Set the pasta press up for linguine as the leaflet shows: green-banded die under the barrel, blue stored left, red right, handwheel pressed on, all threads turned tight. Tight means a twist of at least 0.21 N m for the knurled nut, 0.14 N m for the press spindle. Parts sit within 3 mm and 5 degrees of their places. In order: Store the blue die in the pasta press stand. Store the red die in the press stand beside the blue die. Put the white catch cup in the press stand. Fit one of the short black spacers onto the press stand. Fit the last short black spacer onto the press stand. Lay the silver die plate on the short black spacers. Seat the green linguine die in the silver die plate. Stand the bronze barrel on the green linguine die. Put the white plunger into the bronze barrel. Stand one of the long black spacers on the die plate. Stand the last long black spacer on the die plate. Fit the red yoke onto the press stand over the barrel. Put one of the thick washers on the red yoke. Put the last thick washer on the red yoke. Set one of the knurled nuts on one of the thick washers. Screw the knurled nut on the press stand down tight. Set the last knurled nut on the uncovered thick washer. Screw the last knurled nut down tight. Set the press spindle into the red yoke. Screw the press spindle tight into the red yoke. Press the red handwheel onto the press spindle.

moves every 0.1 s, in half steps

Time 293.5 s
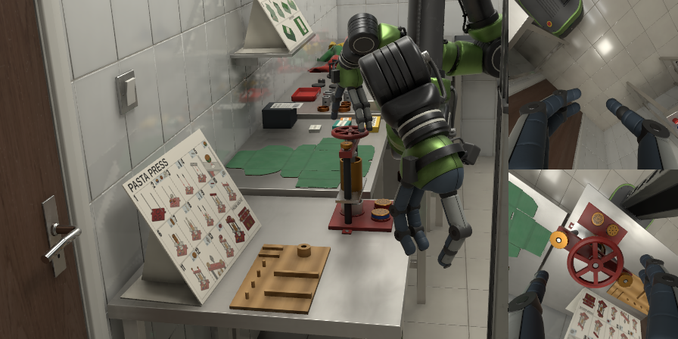C519 R549620694500600499541499409126t500425646i512574647m488574647e640585690 L547605467500600500549500413036t500527645i512474646m488474647e564590554

R510460560493542498500
R514464593490564497500
R520462616489578498500
R533464628487582499500
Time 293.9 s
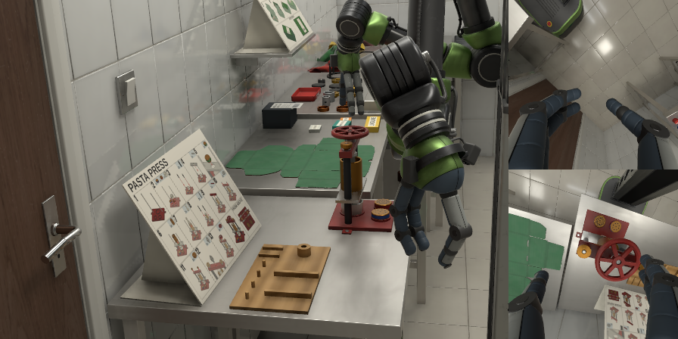C519 R552613709499600493505493400126t500425646i512574647m488574647e633588679 L547605467500600500549500413036t500527645i512474646m488474647e564590554

R548466634487578499500
R569472632489564500500
R586476628492552501500
R604480619494536500500
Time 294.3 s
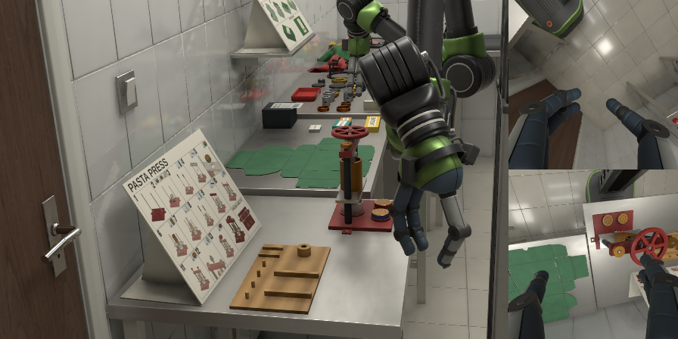C519 R562608731494599486469485406126t500425646i512574647m488574647e618591671 L547605467500600500549500413036t500527645i512474646m488474647e564590553

R616484610496524500500
R622488604497514499500
R625490600499510498500
R625492600501508497500
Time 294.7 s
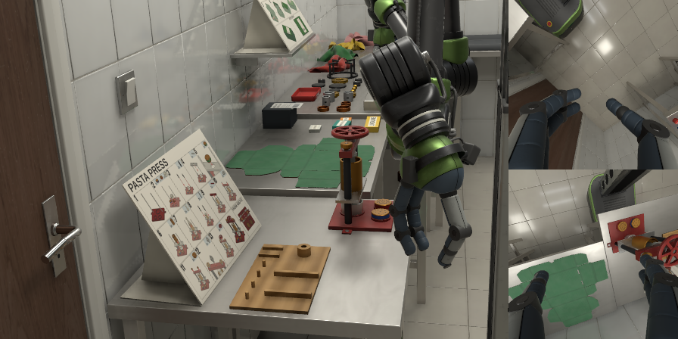C519 R582606748493598484461483410126t500425646i512574647m488574647e606593671 L547605467500600500549500413036t500527645i512474646m488474647e564590553

R623492601503510497500
R622494604505512496500
R621494606507516495500
R619496607511520494500
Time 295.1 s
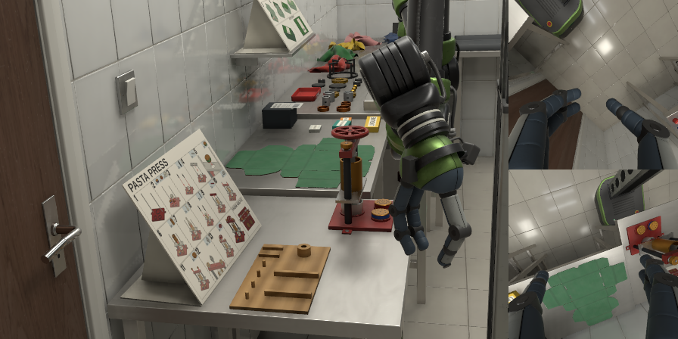C519 R602605765493599487453485413126t500425646i512574647m488574647e601594683 L547605467500600500549500413036t500527645i512474646m488474647e564590553

R617496608512522491500
R615498606514526491500
R614496605513530489500
R609498596513532489500
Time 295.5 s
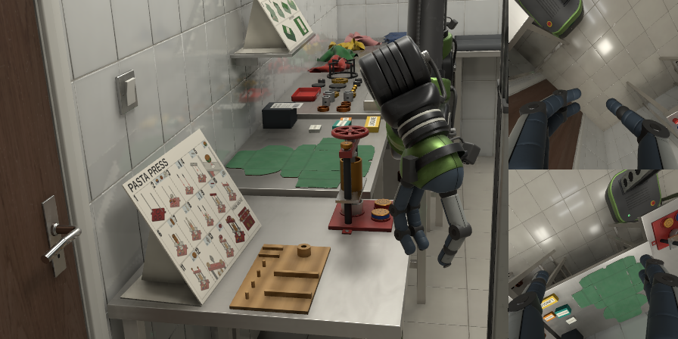C519 R622604783496600495440493421126t500425646i512574647m488574647e602593698 L547604467500600500549500413036t500527645i512474646m488474647e564590553

R597498583511530489500
R574500560508524493500
R551500539506518493500
R527500520
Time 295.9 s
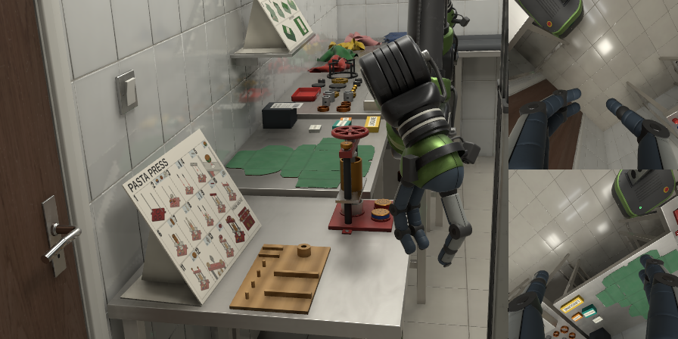C519 R634604793499600499429499430126t500425646i512574647m488574647e606591708 L547604467500600500549500413036t500527645i512474646m488474647e564590553

hold
R503500503502502499500
hold
hold
hold
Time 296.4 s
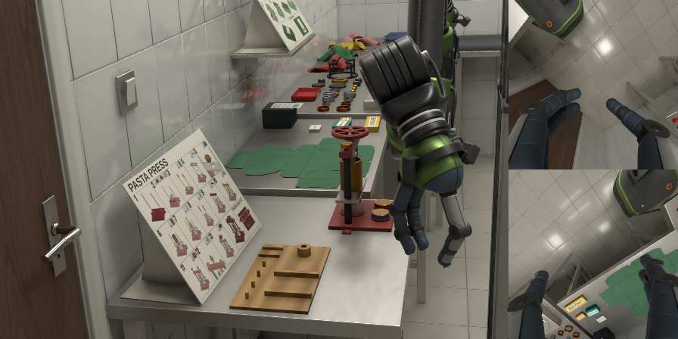C519 R635604794500600500428500431126t500425646i512574647m488574647e606591709 L547604467500600500549500413036t500527645i512474646m488474647e564590553

hold
hold
R501500497
hold
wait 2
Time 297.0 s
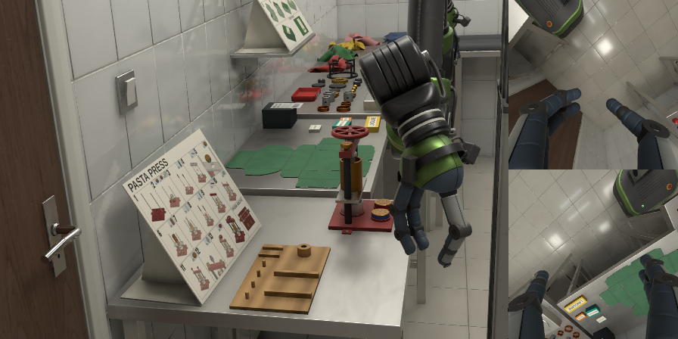C519 R635604794500600500428500430126t500425646i512574647m488574647e606591708 L547604467500600500549500413036t500527645i512474646m488474647e564590554

hold
hold
hold
hold
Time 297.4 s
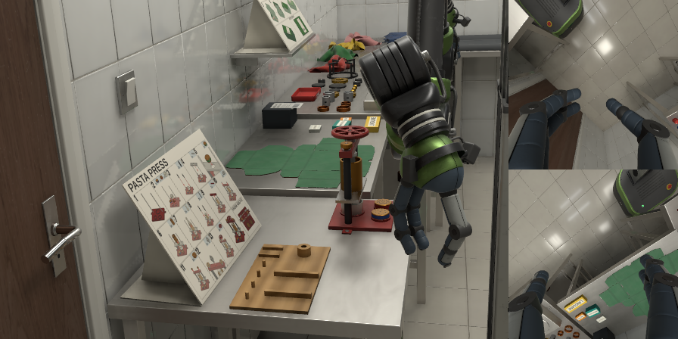C519 R635604794500600500428500430126t500425646i512574647m488574647e606591708 L547604467500600500549500413036t500527645i512474646m488474647e564590554

hold
hold
hold
hold
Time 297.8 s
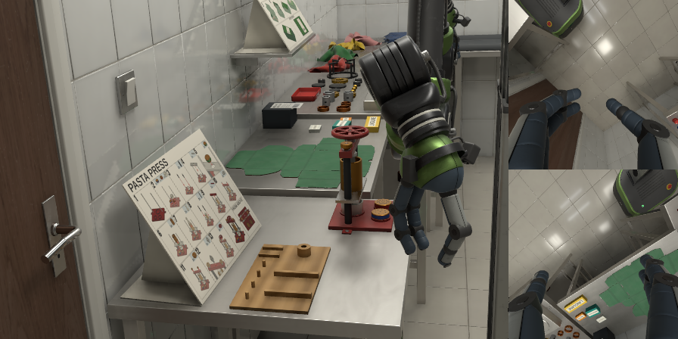C519 R635604794500600500428500430126t500425646i512574647m488574647e606591708 L547604467500600500549500413036t500527645i512474646m488474647e564590554

done
